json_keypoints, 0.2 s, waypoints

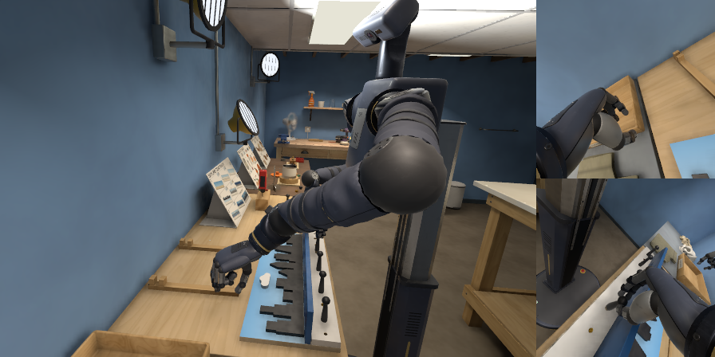R 187 -138 116, -2 2 -100, -24 97 3, 14, tips 15 30 124, 24 58 126, 6 60 125, -10 43 56, -22 41 51. L 442 317 183, 11 2 -99, -98 -18 -11, 19, tips 15 -23 124, 16 -70 125, 6 -43 74, -10 -40 66, -22 -39 60. Base. Camera 310 877 614, 8 -96 -27, -100 -9 4
{"right": {"points": [189.4, -140.3, 236.1, 191.5, -153.9, 115.7, 183.4, -121.2, 116.6], "thumb": [14.7, 30.4, 124.2], "index": [23.9, 58.2, 125.7], "middle": [5.7, 59.8, 124.9], "ring": [-10.1, 42.8, 55.7], "little": [-21.8, 41.4, 50.7]}, "left": {"points": [429.1, 315.2, 302.4, 423.4, 313.9, 181.0, 461.5, 320.9, 185.4], "thumb": [15.3, -22.6, 123.9], "index": [15.6, -70.1, 125.4], "middle": [5.8, -43.2, 74.0], "ring": [-9.6, -39.9, 65.7], "little": [-21.6, -39.0, 59.9]}, "base": [0.0, 0.0, 0.000]}

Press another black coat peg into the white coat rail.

{"right": {"points": [189.4, -139.9, 224.5, 189.9, -146.9, 104.3, 185.0, -127.4, 104.8], "thumb": [18.6, 64.5, 109.1], "index": [19.9, 39.1, 117.7], "middle": [4.8, 44.8, 116.9], "ring": [-10.6, 42.2, 56.1], "little": [-21.4, 41.4, 50.7]}, "left": {"points": [429.6, 314.8, 302.5, 423.2, 314.0, 181.1, 461.5, 320.6, 185.4], "thumb": [15.3, -22.0, 123.9], "index": [15.5, -70.0, 125.4], "middle": [5.7, -43.3, 74.1], "ring": [-9.6, -40.0, 65.3], "little": [-21.4, -39.1, 59.9]}, "base": [0.3, -0.1, -0.001]}
